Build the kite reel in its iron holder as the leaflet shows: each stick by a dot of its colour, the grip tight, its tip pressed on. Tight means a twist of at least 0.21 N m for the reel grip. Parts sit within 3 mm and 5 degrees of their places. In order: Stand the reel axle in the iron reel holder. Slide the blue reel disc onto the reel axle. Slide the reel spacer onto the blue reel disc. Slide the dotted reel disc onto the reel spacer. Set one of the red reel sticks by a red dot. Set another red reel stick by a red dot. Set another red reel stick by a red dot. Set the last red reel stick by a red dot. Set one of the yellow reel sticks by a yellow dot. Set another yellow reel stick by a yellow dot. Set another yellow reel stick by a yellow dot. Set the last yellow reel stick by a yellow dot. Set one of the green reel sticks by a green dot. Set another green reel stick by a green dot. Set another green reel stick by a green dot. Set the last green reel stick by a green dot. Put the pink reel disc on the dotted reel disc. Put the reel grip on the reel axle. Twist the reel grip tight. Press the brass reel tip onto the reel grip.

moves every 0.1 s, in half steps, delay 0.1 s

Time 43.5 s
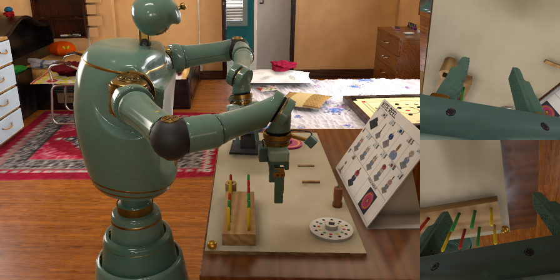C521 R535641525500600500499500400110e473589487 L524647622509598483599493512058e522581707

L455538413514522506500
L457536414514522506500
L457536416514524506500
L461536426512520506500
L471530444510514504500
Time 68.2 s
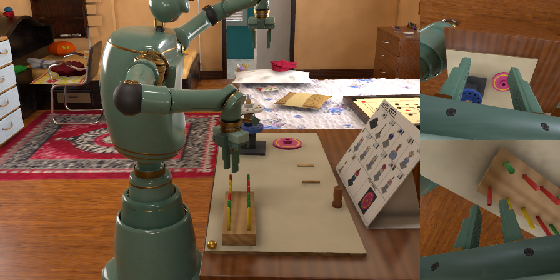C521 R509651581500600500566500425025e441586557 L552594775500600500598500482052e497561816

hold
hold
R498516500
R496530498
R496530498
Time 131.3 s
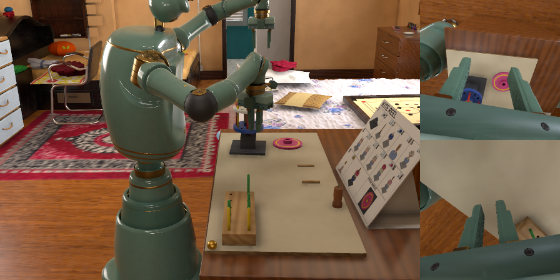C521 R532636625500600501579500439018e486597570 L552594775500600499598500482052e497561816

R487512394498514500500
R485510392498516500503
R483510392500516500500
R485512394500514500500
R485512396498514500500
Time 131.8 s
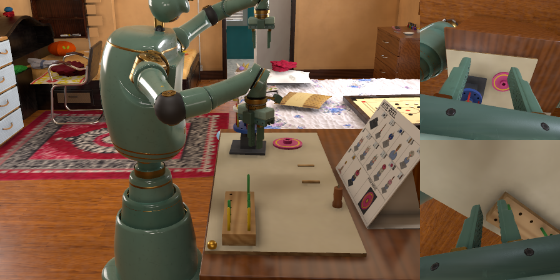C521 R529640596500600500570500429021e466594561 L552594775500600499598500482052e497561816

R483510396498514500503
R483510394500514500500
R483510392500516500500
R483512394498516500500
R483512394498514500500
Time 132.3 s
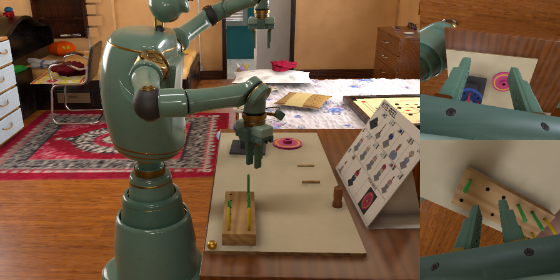C521 R525643567500600501560501420024e453590558 L552593775500600499598500482052e497561816

R483510396498514500500
R483510396498514498500
R485510398500514498500
R487512412500512500500
R489514434498510500500
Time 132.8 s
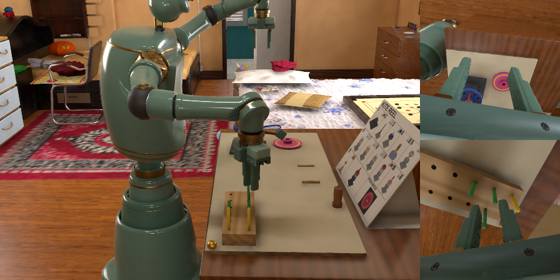C521 R521646538500600501549501413024e451589558 L552593775500600499598500482052e497561816

R494514456
R498514480498502500500
R500512496
R500508500
hold
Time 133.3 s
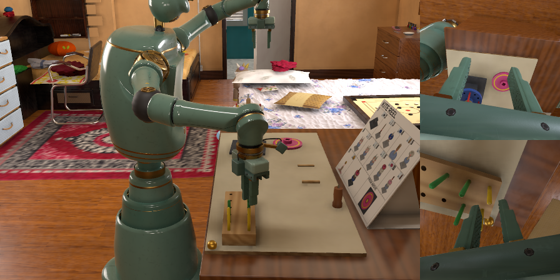C521 R519650528500600500544500410024e453591558 L552594775500600499598500482052e497561816

R500500502
hold
hold
hold
R498514500500502500500
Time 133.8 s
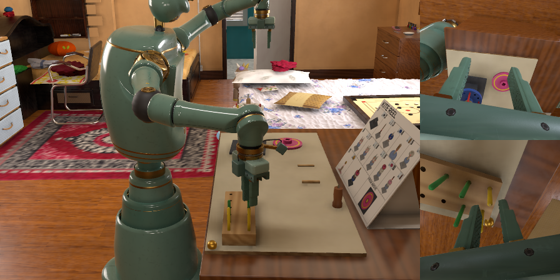C521 R519651528500600500545500410024e453591558 L552594775500600500598500482052e497561816

R496530498
R496534498
R498526500
hold
R500502502
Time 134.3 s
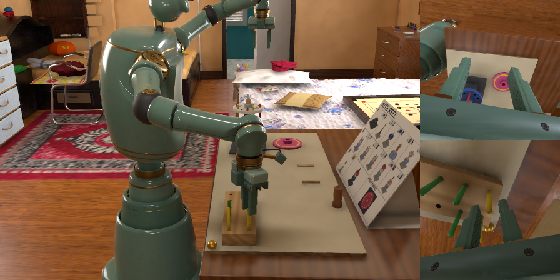C521 R519657528500600500544500410024e453592558 L552594775500600500598500482052e497561816

hold
R500500500500500500475
hold
hold
hold
R500486500
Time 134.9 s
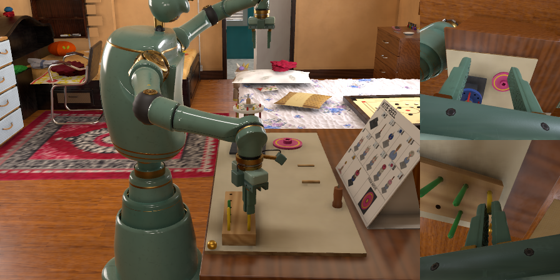C521 R519657528500600500544500410006e454593558 L552594775500600500598500482052e497561816

R500464500
R498440500
R498422502
R498410502
R500400504
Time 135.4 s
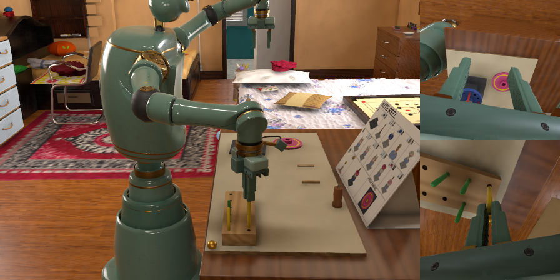C521 R519646528500600500544500410006e452590558 L552594775500600500598500482052e497561816

R502402520
R506414548
R511434574500498500500
R515460592502496500500
R515476606502494502500
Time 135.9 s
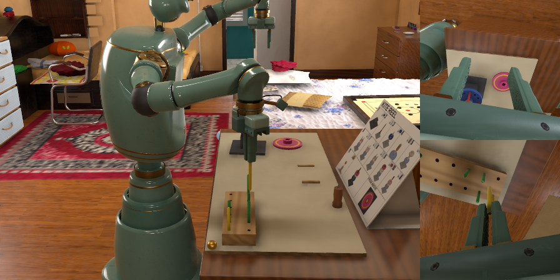C521 R520622537501600499544499410006e453586558 L552594775500600500598500482052e497561816

R515482608502494502500
R517484610502496500500
R517484610502496500500
R515486610502496500500
R515486610502496502500
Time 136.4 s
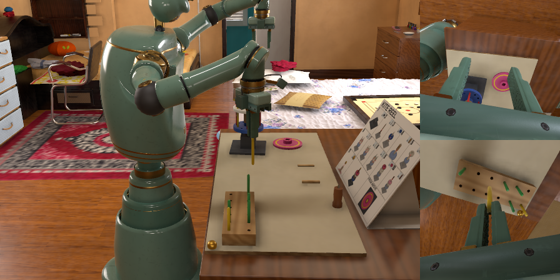C521 R524616565501600499548499412006e456587558 L552594775500600500598500482052e497561816

R515484610504494502500e548490510
R517484610502494500500e552478514
R515484610502496500500e556474518
R513482612502496500500e556470520
R513484610502494500500
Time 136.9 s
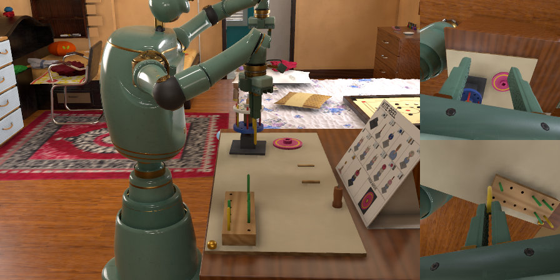C521 R529612594501600499552499414006e469583561 L552593775500600500598500482052e497561816

R513482610
R509484610502496500500
R507482610502494500500
R505482610
R503484608502496500500
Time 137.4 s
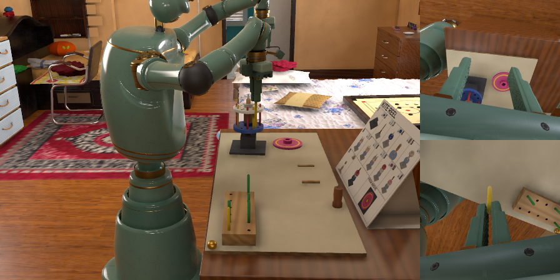C521 R531608624501600499556499417006e487575571 L552594775500600500598500482052e497561816

R501484610502494500500e567476563
R501482610e565478569
R499484608502496500500e559474575
R497484608502494500500e553476578
R493482608e549476584
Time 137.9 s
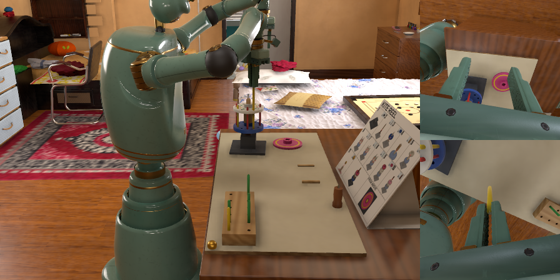C521 R532603653500600499559499419006e504568588 L552594775500600500598500482052e497561816

R493482608502496500500e543476590
R493484610502494500500e537478592
R491484608e529476596
R491484608502496498500e523480596
R491486610502496498500e517482602
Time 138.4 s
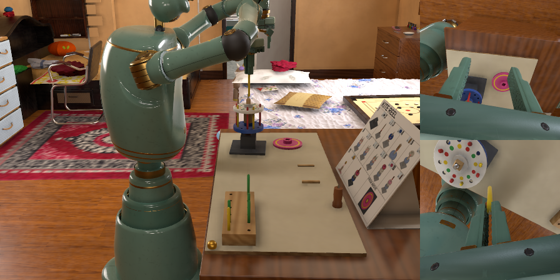C521 R530599682500600499562500422006e515560613 L552594775500600500598500482052e497561816

R491502602502496498500e515500594
R493532590502496500500
R495550566502496500500
R496558534
R498548512
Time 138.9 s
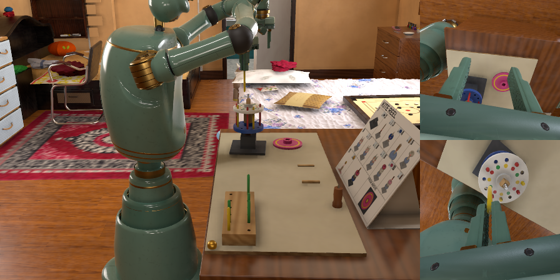C521 R528603706500600499565499424006e519562636 L552594775500600499598500482052e497561816

R500532502
R500516500
R500508500
hold
hold
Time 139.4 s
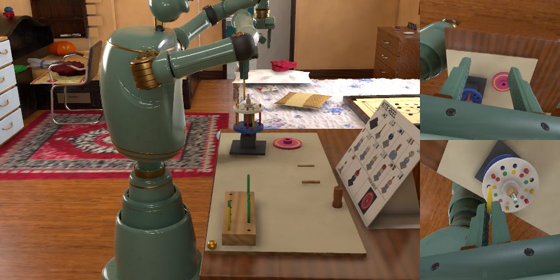C521 R528611708501600500565499424006e520568637 L552594775500600499598500482052e497561816

R498500498
hold
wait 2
R496508500
R494516502
R496520500500500502500
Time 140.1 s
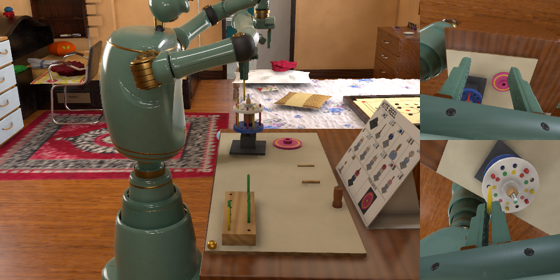C521 R528612708501600500565499424006e520568637 L552594775500600499598500482052e497561816

R498518500
R498518500e504520500
R498522500e504522498
R498538500e506536500
R498554500
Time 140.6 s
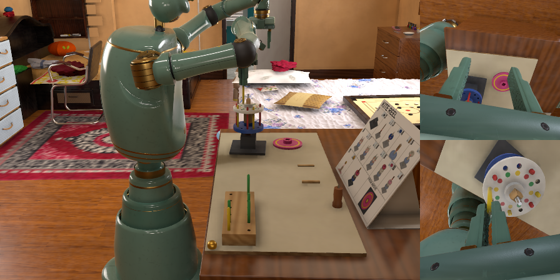C521 R527618708500600500565500424006e521573637 L552594775500600499598500482052e497561816

R500562500
R500560498
R498546498
R498528500
R498522500
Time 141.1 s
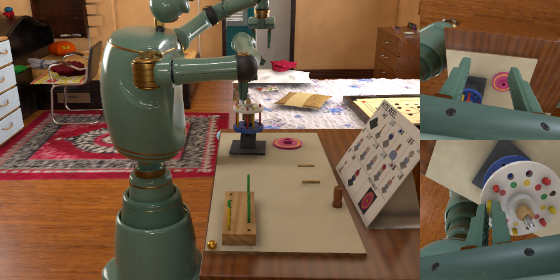C521 R527632708500600500566500424006e523584636 L552594775500600499598500482052e497561816

R498518500
R500510498
hold
hold
hold
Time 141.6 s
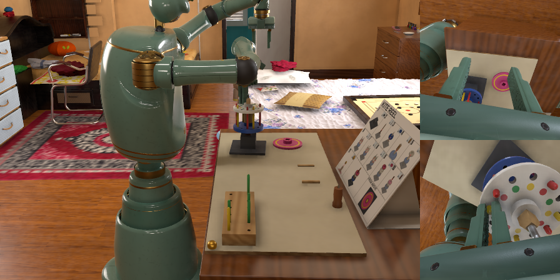C521 R527636708500600500565500424006e523587636 L552593775500600499598500482052e497561816

hold
R500502500500500500514
R500502500500500500509
R500500498
R500478498
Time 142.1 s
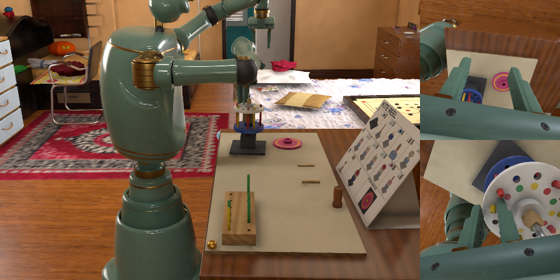C521 R527636708499600500565501424015e523587636 L552594775500600499598500482052e497561816

R500452498
R500424496e498448500
R500408488e494436494
R502428456500498500500e492448462
R505464420500496500500e491478426
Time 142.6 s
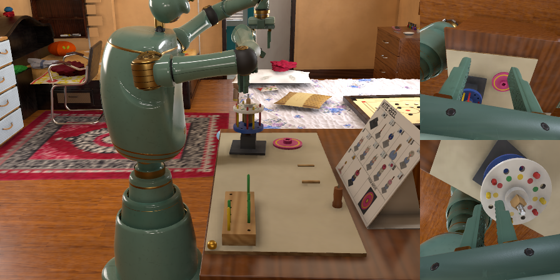C521 R527622707500600500565500424015e522576635 L552594775500600499598500482052e497561816

R507496396500496500500e489508404
R509514390498496500500e483520398
R509518392498496500500e477524404
R507520392498494502500e469528402
R507520388e461530404
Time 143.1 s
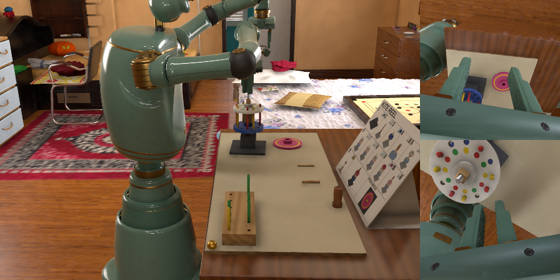C521 R530619682501600500568500427015e518577611 L552594775500600499598500482052e497561816

R507522388498496500500
R505522390498496500500
R503520390498494500500
R499520392
R495522390498496500500e431532429
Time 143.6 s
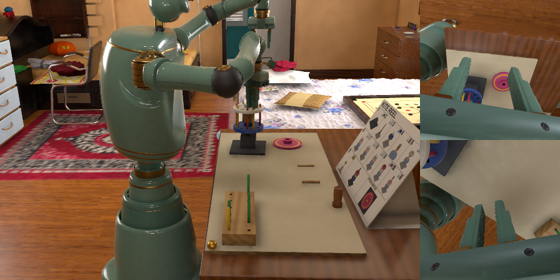C521 R532624652500600500571500430015e505584586 L552594775500600499598500482052e497561816

R493522390498496500500
R491520392498494502503
R489520390
R485520392500496500500
R483520392500496500500
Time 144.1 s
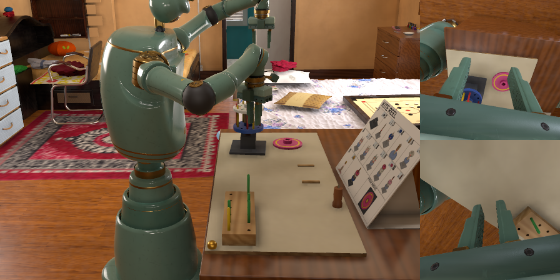C521 R530630622500600500574500433018e484591568 L552593775500600499598500482052e497561816

R479518394498496500500
R477518394498496500500
R475518396498496500504
R471518394498496500500
R469518396498494500500
